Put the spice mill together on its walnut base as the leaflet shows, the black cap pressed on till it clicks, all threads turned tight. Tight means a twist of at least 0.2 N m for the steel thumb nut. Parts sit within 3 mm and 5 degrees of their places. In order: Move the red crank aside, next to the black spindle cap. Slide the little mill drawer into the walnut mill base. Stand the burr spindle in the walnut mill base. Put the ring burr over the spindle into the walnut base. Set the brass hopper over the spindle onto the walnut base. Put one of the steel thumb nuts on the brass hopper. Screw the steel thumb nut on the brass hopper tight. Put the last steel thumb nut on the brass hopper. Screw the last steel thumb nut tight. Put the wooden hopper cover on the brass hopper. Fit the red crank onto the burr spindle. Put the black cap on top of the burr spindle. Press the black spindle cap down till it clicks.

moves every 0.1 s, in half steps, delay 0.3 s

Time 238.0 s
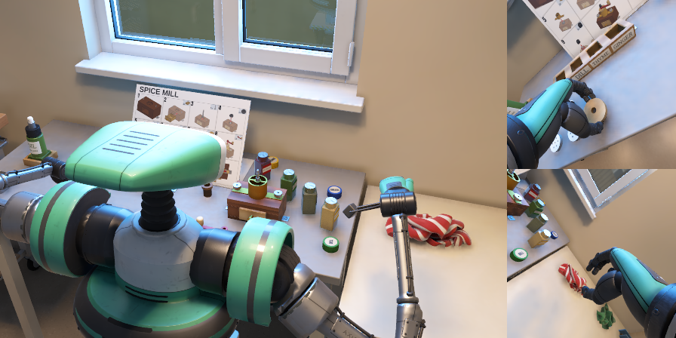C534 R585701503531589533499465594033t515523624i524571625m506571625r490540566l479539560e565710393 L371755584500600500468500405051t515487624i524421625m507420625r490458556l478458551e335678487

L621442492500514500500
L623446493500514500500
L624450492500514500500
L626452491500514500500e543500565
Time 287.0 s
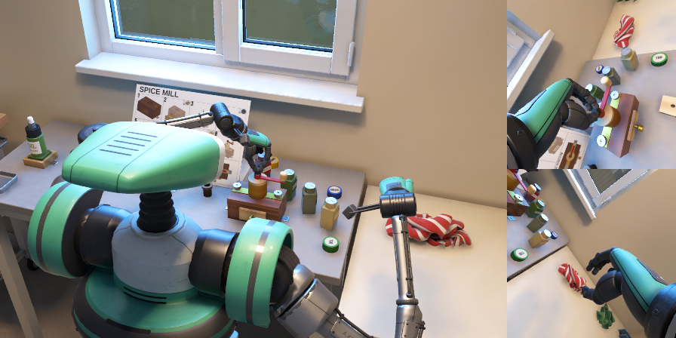C534 R584701502532589533499465594033t515523624i524571625m506571625r490540566l479539560e565709392 L503718575501600502412502453003t515463623i523448624m506442626r490459563l479461557e404673531

hold
R501502503 L501486503t500496499m500503499
L500464500t500499500i500501500m500501500
L498446490505500496500t500501500i500499500m500500499
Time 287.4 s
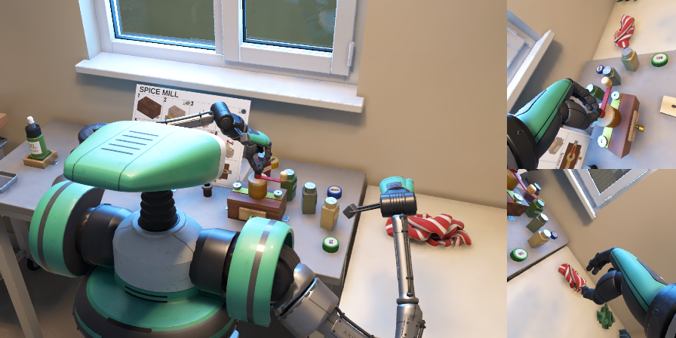C534 R585701503532589533499465594033t515523624i524571625m506571625r490540566l479539560e565709393 L503718576501600502412502453003t516463624i523448624m506442626r490459563l479461557e404673532

L490444472510500489500t500507501i500493501m500494500r500500501l500500501
L479438444519500481500t500512501i500486501m500489500r500500502e427474494
L469430421524500474500t500516501i500482501m500485500l500500502
L466432408525500473500t499517500i500482500m500485499r500500502
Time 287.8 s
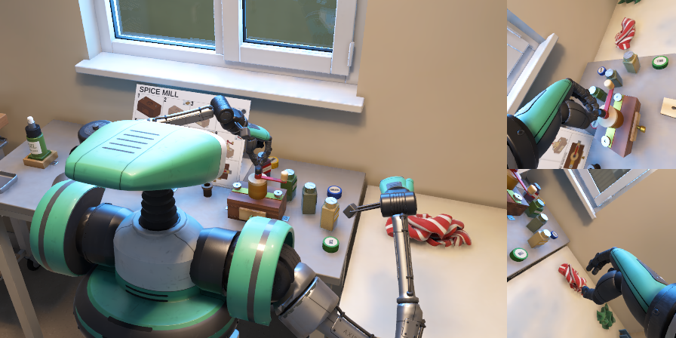C534 R585701503531589533499465594033t515523624i524571625m506571625r490540566l479539560e565709393 L503714576501600502412502453000t516461623i523448624m507444626r490459563l479461557e403671531

L467442411522500475500t499511500m500490500
L474456424514502482500m500495500
L481472441508502488500l501500500
L489490465
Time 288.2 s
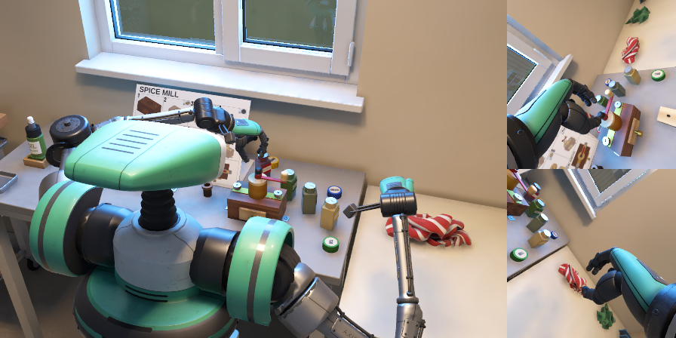C534 R585701503531589533499465594033t515523624i524571625m506571625r490540566l479539560e565709392 L499701565515597517413521455029t516475625i523432626m507430626r490459565l478461559e386667529

L494500486501500498500
L499504497
hold
hold
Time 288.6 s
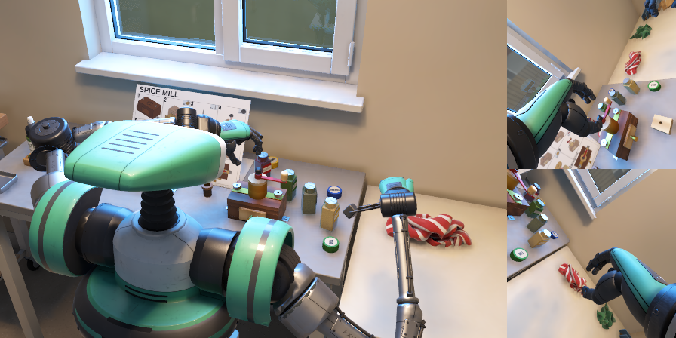C534 R585701503531589533499465594033t515523624i524571625m506571625r490540566l479539560e565709392 L495692551527593526416536458045t515484624i523424625m507423625r490459566l479461559e377667526

hold
L512498511497492501500t500496500i500502500m500503500
L529500522496484500500t501495499m500502499e539486511
L552514538492474503500t501482497i500508499m499508498r500500498l500500498
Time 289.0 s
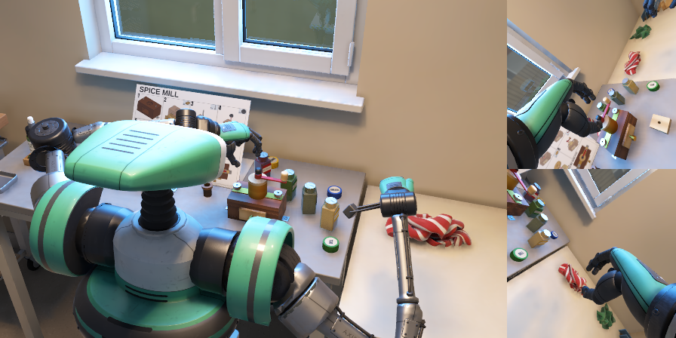C534 R585701503531589533499465594033t515523624i524571625m506571625r490540566l479539560e565709392 L495693550527593526416536458045t515484624i523423625m507423625r490459566l479461559e377667526

L568534551486466506500t500498500i500503500m500503500r500501500l500501500
L580550559478462511500t501490498i500505499m500506499r500500499l500500499
L581558562476460517500t500507501i500498500m500498501r500500501l500500501
L574556558475462519500t500505501i500499501m500498501
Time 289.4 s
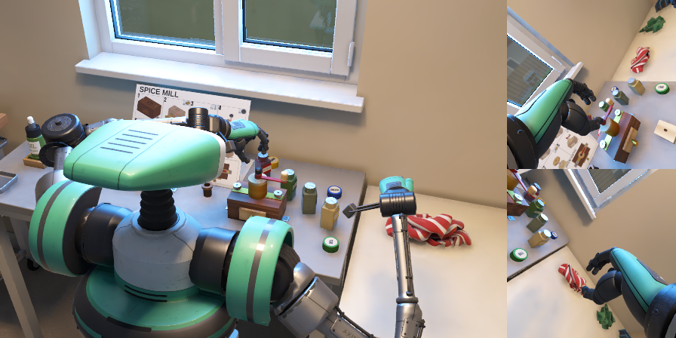C534 R585701503532589533499465594033t515523624i524571625m506571625r490540566l479539560e565709392 L500693554524594526421534449035t515477624i523427625m506427624r490459565l479461559e384665528

L562552550474466516500
L546546537477474513500
L534540526484482510500
L518526514490490506500
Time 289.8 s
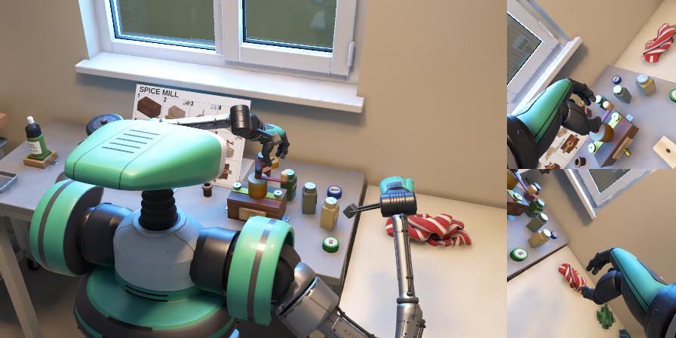C534 R585701503532589533499465594033t515523624i524571625m506571625r490540566l479539560e565709392 L515705566508599513435515426032t515476624i523428625m506428625r490460565l479461559e410667531

L506514505
hold
hold
hold
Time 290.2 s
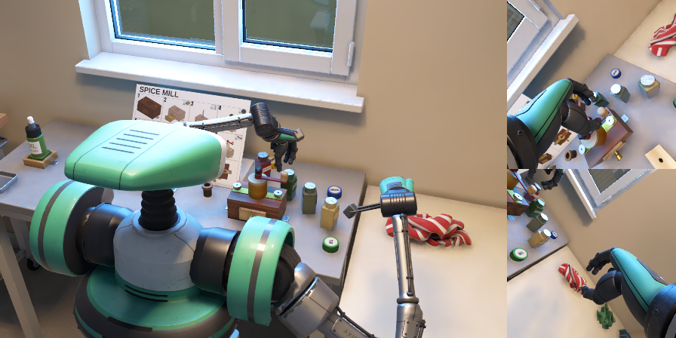C534 R585701503532589533499465594033t515523624i524571625m506571625r490540566l479539560e565709392 L522713571499600500445499416035t515478624i523428626m506428626r490460566l478461559e426669527

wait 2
L503512499
L504524497e504504500
L504532497
L500530500501500498500
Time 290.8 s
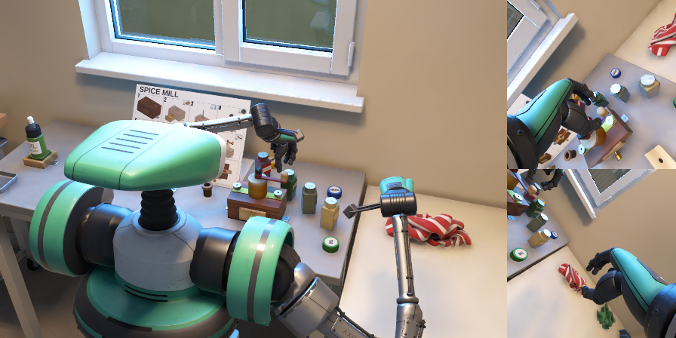C534 R585701503531589533499465594033t515523624i524571625m506571625r490540566l479539560e565709392 L522713571500600500445500416035t515478624i523428626m506428626r490460566l478461559e426670527

L500528500
L500522500
L500512500
hold
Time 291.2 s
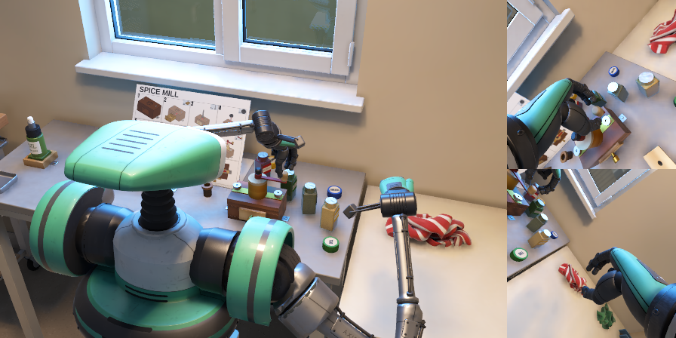C534 R585701503531589533499465594033t515523624i524571625m506571625r490540566l479539560e565709392 L522718571500600500445500416035t515478624i523428626m506428626r490460566l478461559e426671527

hold
hold
Lt500495500i500506500m500505500
hold
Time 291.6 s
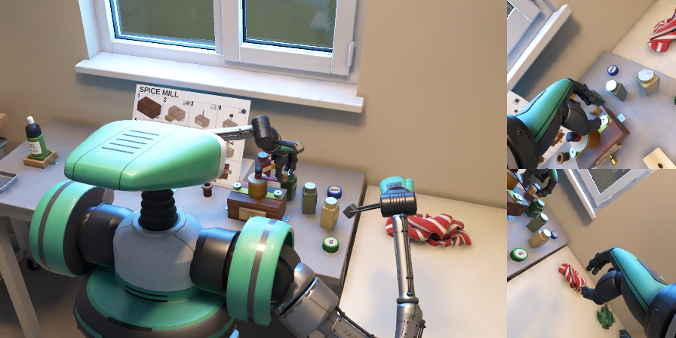C534 R585701503531589533499465594033t515523624i524571625m506571625r490540566l479539560e565709392 L523722571500600500446500416035t515478624i523428626m506428626r490460566l478461559e426673528

Lt500495500i500507500m500506500
Lt500496500i500507500m500506500
Lt500496500i500507500m500506500
Lt500496500i500507500m500506500
Lt500496500i500507499m500506500
